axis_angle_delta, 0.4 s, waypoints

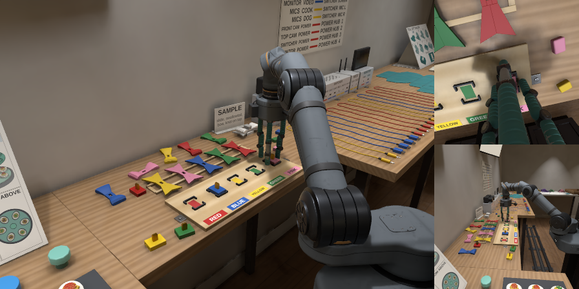R 528 -179 888, 0 0 -100, 52 -86 0, 45. Base. Camera -52 613 1383, 65 -63 -43, -69 -72 0

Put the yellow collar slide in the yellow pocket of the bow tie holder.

position: -0.1 0.8 3.1; rotation: -0.72 0.70 0.01 0.3
base: 0.0 0.1 0.0
